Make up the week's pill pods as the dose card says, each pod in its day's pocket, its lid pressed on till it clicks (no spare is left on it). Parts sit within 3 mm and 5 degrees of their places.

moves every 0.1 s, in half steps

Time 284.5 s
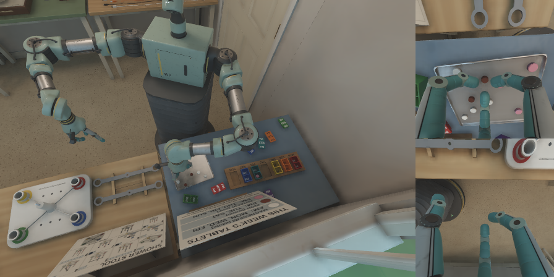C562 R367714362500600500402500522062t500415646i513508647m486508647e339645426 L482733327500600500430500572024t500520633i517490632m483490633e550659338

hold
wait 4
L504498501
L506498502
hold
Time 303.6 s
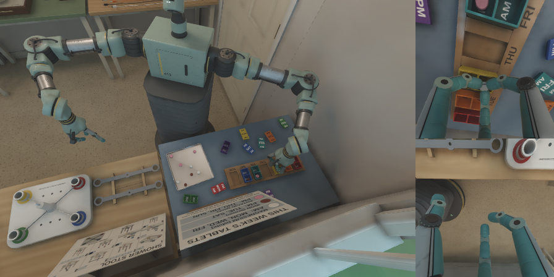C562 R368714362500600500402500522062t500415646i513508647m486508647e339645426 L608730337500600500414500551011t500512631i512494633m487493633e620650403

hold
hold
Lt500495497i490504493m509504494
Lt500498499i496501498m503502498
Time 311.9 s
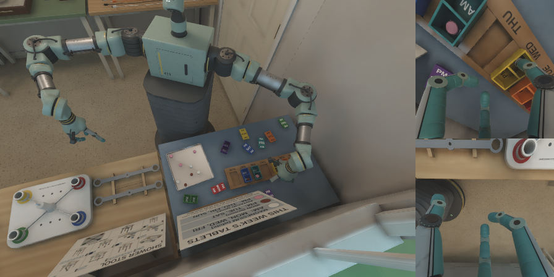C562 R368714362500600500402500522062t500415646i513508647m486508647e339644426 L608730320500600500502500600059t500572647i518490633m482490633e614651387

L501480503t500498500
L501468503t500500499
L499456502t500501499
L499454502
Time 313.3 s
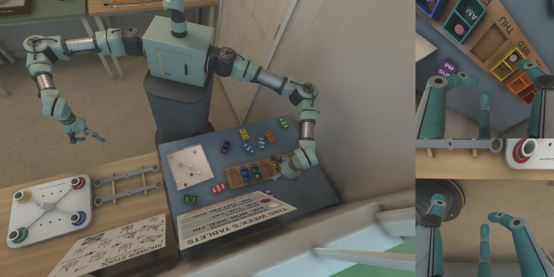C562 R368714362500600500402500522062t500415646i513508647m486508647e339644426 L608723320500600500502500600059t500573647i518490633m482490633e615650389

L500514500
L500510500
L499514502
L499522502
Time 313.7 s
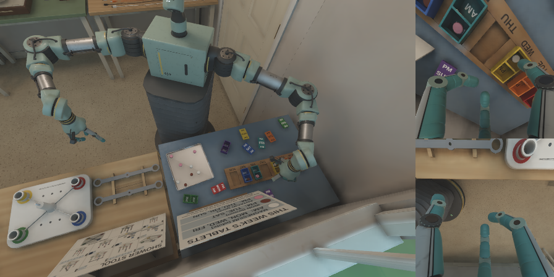C562 R368714362500600500402500522062t500415646i513508647m486508647e339644426 L608725319500600500502500600059t500573647i518490633m482490633e615650388

L499526504
L499526502
L499518502
L499512502
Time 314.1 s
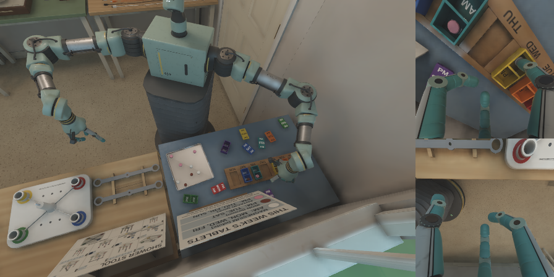C562 R368714362500600500402500522062t500415646i513508647m486508647e339644426 L608729319500600500502500600059t500573647i518490633m482490633e614652387

hold
hold
L499500502
hold
L500498500
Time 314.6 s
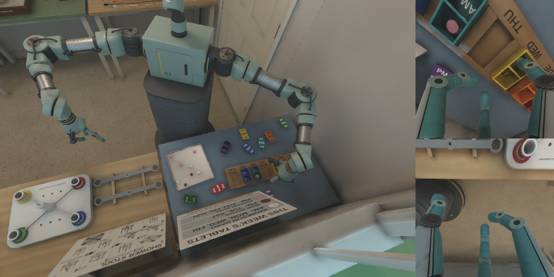C562 R368714362500600500402500522062t500415646i513508647m486508647e339644426 L608730319500600500502500600060t500573646i518490633m482490633e614652387

L500494500
L500488500t500498501
L499480502t500496501
L499466502t500499500
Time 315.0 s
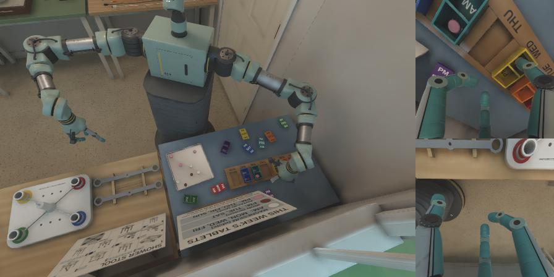C562 R368714362500600500402500522062t500415646i513508647m486508647e339644426 L608729319500600500502500600058t500571647i518490633m482490633e614652387

L499456502t500501500
L499454502
L499460504
L499472504
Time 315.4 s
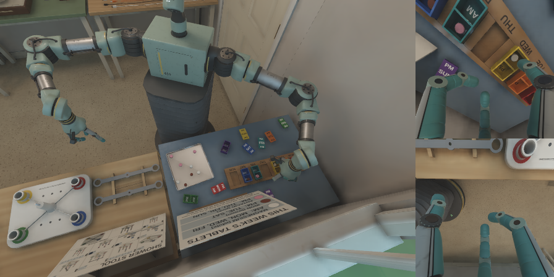C562 R368714362500600500402500522062t500415646i513508647m486508647e339644426 L608722319500600500502500600059t500572647i518490633m482490633e615650388

hold
hold
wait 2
L494496504500502500500
L483498511500508500500
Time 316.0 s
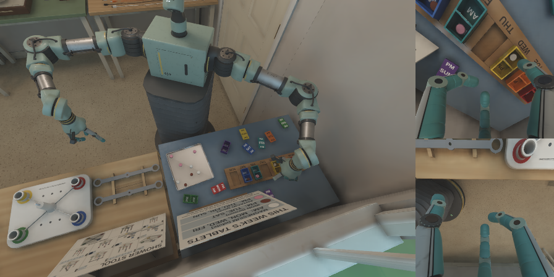C562 R368714362500600500402500522062t500415646i513508647m486508647e339644426 L608721319500600500502500600059t500572647i518490633m482490633e615650389

L457498522500524500500
L426500532500542500500
L384502524500564500500
Re503500497 L353504508500578500500e478498455
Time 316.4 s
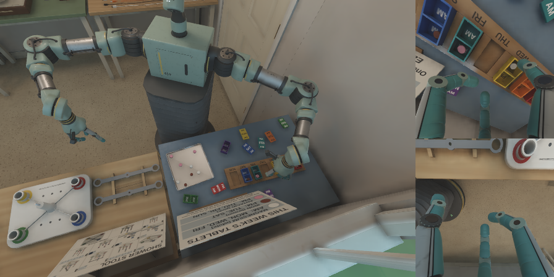C562 R368714362500600500402500522062t500415646i513508647m486508647e339644426 L598722323500600500521500598059t500572647i518490633m482490633e616650390

L336506476500588500500e459496418
L333504449500592500500e436496392
L341504435500592500500
L351504435502586501500
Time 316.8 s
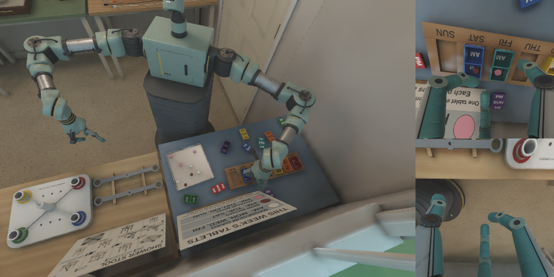C562 R368714362500600500402500522062t500415646i513508647m486508647e339645426 L572723316500600500565500576059t500572647i518490633m482490633e608649376

L378504449502570501500
L408504467500550500500
L444502483499530502500
L472504494
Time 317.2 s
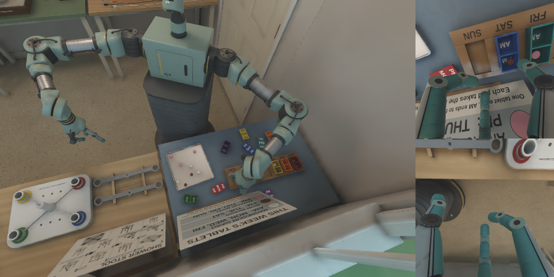C562 R368714362500600500402500522062t500415646i513508647m486508647e339645426 L556724309500600500586499551059t500572647i518490633m482490633e598650364

L490512498499506502500
L497522501
L499528502
L501526503
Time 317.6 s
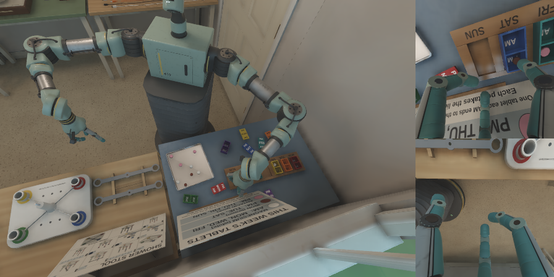C562 R368714362500600500402500522062t500415646i513508647m486508647e339645426 L554727309500600500587500548059t500572647i518490633m482490633e597651363

L501520503
L501512503
L498506506
L495500507
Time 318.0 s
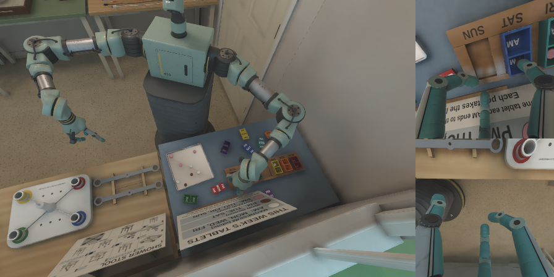C562 R368714362500600500402500522062t500415646i513508647m486508647e339645426 L554730309500600500587500549059t500573647i518490633m482490633e597653362

L493500508t500500499
L493500508
L495498507t500499499
L497494503
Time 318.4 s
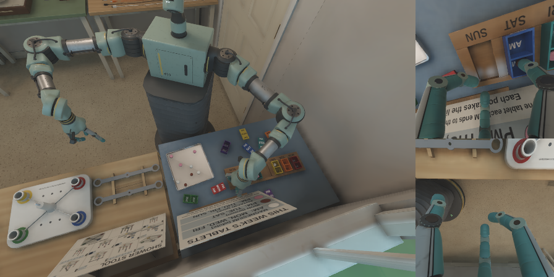C562 R368714362500600500402500522062t500415646i513508647m486508647e339645426 L553730310500600500587500548060t500573646i518490633m482490633e597653362

L499488502t500498500
L499478502t500499501
L501466503t500500501
L501456503t500501501
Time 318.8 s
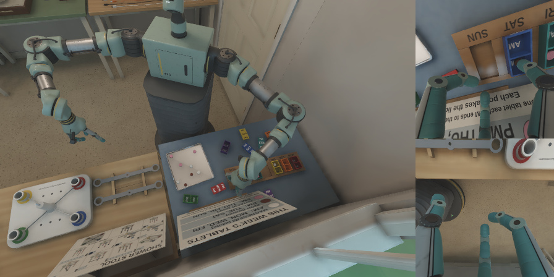C562 R368714362500600500402500522062t500415646i513508647m486508647e339645426 L553728310500600500587500549059t500572646i518490633m482490633e597652363

L501456503t500501500
L499460502
hold
L499484502
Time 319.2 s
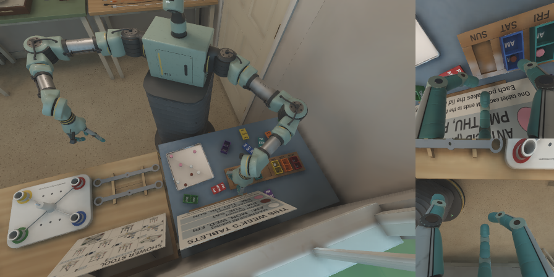C562 R368714362500600500402500522062t500415646i513508647m486508647e339645426 L553722310500600500587500549059t500573647i518490633m482490633e598649363

hold
hold
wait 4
L502498501
hold
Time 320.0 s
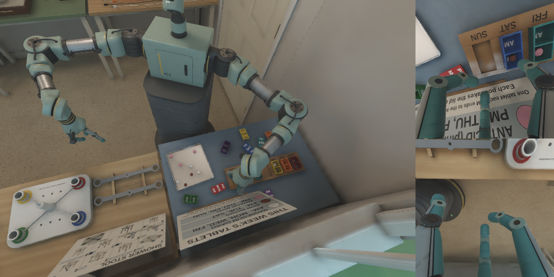C562 R368714362500600500402500522062t500415646i513508647m486508647e339645426 L553721310500600500587500549059t500573646i518490633m482490633e598649363

hold
hold
Lt500505501i491505502m509505502
Lt500506501
Lt500506500i491505502m509505502
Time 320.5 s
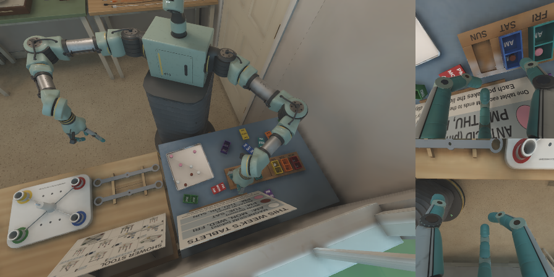C562 R368714362500600500402500522062t500415646i513508647m486508647e339645426 L553721310500600500587500549053t500578647i511494635m489494635e598649363

Lt500505499i492504501m508504501
Li496502503m505502503
Li498501504m502501504
Li501499505m499499505
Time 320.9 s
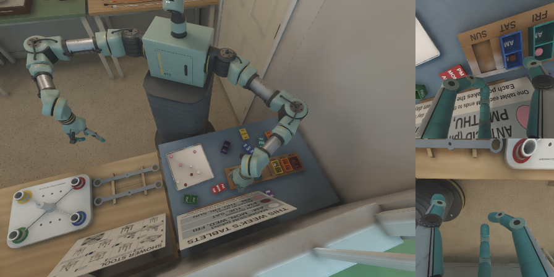C562 R368714362500600500402500522062t500415646i513508647m486508647e339645426 L553721310500600500587500549050t500582646i507496639m493496639e598649363

Li503498505m497498505
Li504498505m496497505
Li505497505m495497505
hold
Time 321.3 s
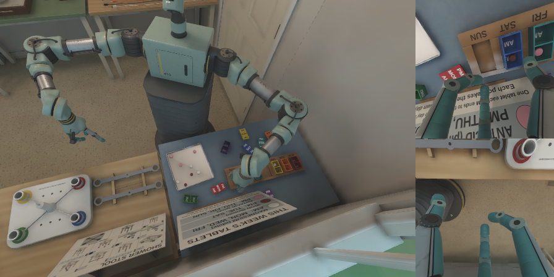C562 R368714362500600500402500522062t500415646i513508647m486508647e339645426 L553721310500600500587500549057t500582646i512493645m488493645e598649363

Lt500502500
Lt500503500
hold
L501498503500502500500
L500498504500508500500
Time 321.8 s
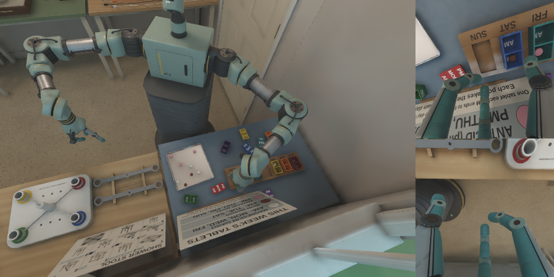C562 R368714362500600500402500522062t500415646i513508647m486508647e339645426 L553721310500600500587500549061t500585646i513492646m487492646e598649363

L499498508500522500500
L496498516498546499500
L493498523498574499500
L493498529500600500500
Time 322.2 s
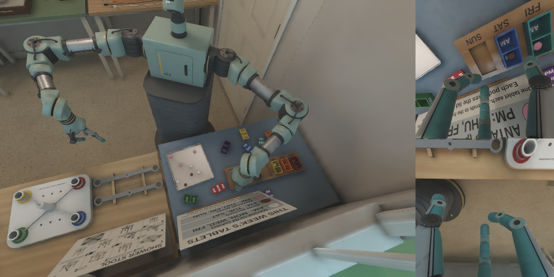C562 R368714362500600500402500522062t500415646i513508647m486508647e339645426 L553721311500600500594500535061t500585646i513492646m487492646e598649364

Re502502494 L491498535500618500500e506484507
L490496537500628500500
L489496539500634500500
L489498541500636500500
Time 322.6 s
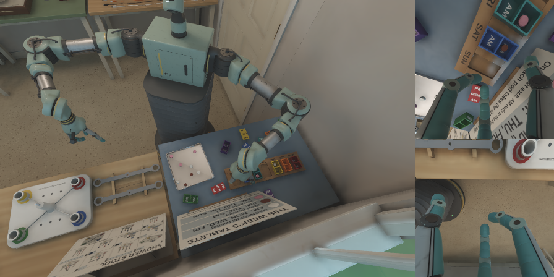C562 R368714362500600500402500522062t500415646i513508647m486508647e339645426 L551721316500600500593500464061t500585646i513492646m487492646e600646366

L489498541500636500500
L489498539500636500500
L491498540500636500500
L489498539500636500500e504484506
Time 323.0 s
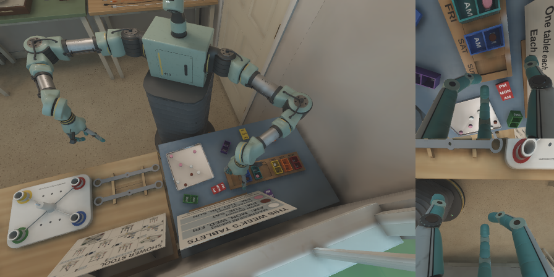C562 R368714362500600500402500522062t500415646i513508647m486508647e339645426 L549722323500600500543500410061t500585646i513492646m487492646e601645367

L489498539500636500500e501484503
L489498541500636500500e499482502
L489498541500636500500
L489498541500636500500
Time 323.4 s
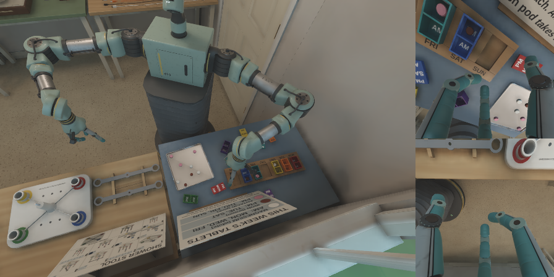C562 R368714362500600500402500522062t500415646i513508647m486508647e339645426 L548722329500600500470500405061t500585646i513492646m487492646e602642369

L489498539500636500500
L491498540500636500500
L491498540500636500500
L491498540500636500500e496484499
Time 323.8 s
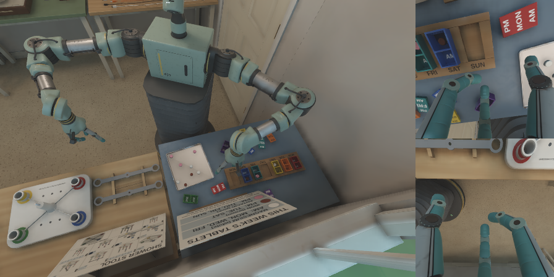C562 R368714362500600500402500522062t500415646i513508647m486508647e339645426 L546722335500600500413500451061t500585646i513492646m487492646e603641370

L489498539500636500500e498488499
L489496539500638500500e498494499
L489498539500638500500e503500503
L491498541500636500500e499506502
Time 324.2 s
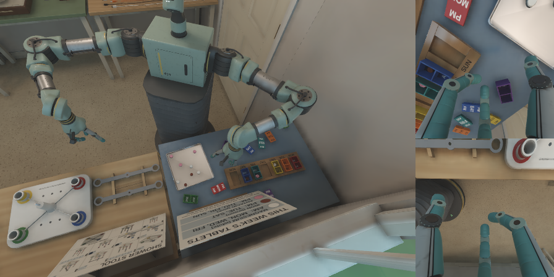C562 R368714362500600500402500522062t500415646i513508647m486508647e339645426 L544722341500600500403500524061t500585646i513492646m487492646e604640371

L489498541500636500500e503508503
L489498539500636500500e500502500
L489498539500636500500e500504500
L489498539500636500500e502504501
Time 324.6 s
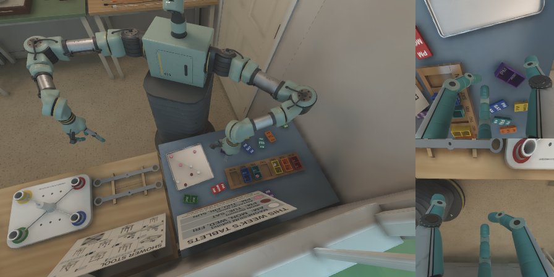C562 R368714362500600500402500522062t500415646i513508647m486508647e339645426 L542722347500600500445500584061t500585646i513492646m487492646e604640371

L489500539500632500500e497500497
L490504537500626500500e499508497
L492510531500610500500e494508493
L494522526500586500500e496514494
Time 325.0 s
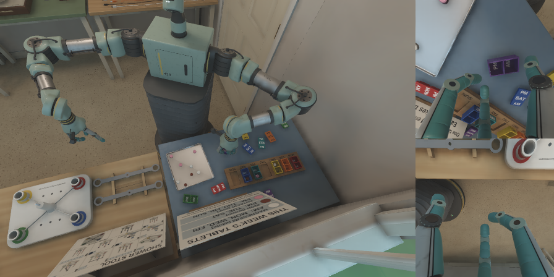C562 R368714362500600500402500522062t500415646i513508647m486508647e339645426 L540723352500600500512500599061t500585646i513492646m487492646e605641372

L497524518500556500500
L498524510500532500500
L499514504
L501506503
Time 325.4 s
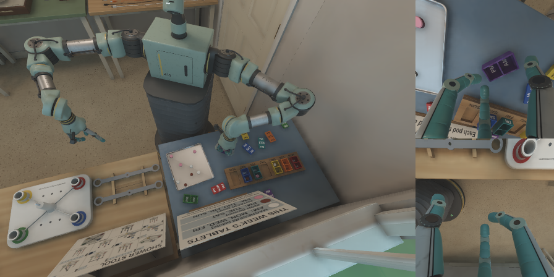C562 R368714362500600500402500522062t500415646i513508647m486508647e339645426 L540726354500600500537500593061t500585646i513492646m487492646e604643371

hold
hold
hold
L499506502
L500514500
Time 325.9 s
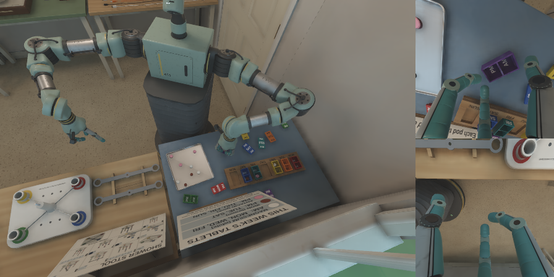C562 R368714362500600500402500522062t500415646i513508647m486508647e339645426 L540727354500600500537500593061t500585646i513492646m487492646e604643371

L500522500
L502526501
L501524503
L501520503
